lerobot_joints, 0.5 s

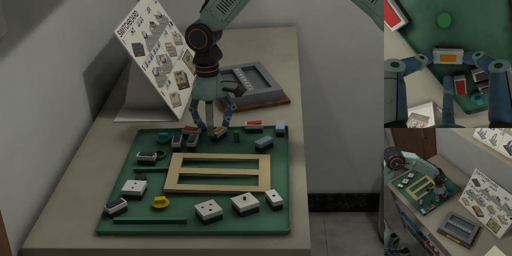R joints 15 33 98 4 42 -49, 482 -130 34, -1 1 -100, 85 53 0, 49, tips 0 -34 147, 28 18 146, -27 15 146. Torso joints 267. Base. Camera 293 1327 770, 15 -88 -45, -99 -12 -9
{"j1.pos": 14.7, "j2.pos": 32.6, "j3.pos": 98.2, "j4.pos": 3.5, "j5.pos": 41.7, "j6.pos": -49.1, "grip.pos": 35, "thumb_x.pos": 0.0, "thumb_y.pos": -33.9, "thumb_z.pos": 146.6, "index_x.pos": 28.2, "index_y.pos": 18.1, "index_z.pos": 146.5, "middle_x.pos": -26.7, "middle_y.pos": 15.4, "middle_z.pos": 145.8, "t1.pos": 266.9, "forward.pos": 0.0, "left.pos": 0.0, "turn_left.pos": 0.0}

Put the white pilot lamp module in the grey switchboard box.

{"j1.pos": 17.0, "j2.pos": 28.4, "j3.pos": 97.0, "j4.pos": 3.7, "j5.pos": 47.2, "j6.pos": -47.8, "grip.pos": 18, "thumb_x.pos": 0.0, "thumb_y.pos": -23.4, "thumb_z.pos": 143.4, "index_x.pos": 18.1, "index_y.pos": 7.4, "index_z.pos": 142.7, "middle_x.pos": -17.7, "middle_y.pos": 10.3, "middle_z.pos": 143.0, "t1.pos": 266.9, "forward.pos": -0.2, "left.pos": -0.1, "turn_left.pos": 0.0}
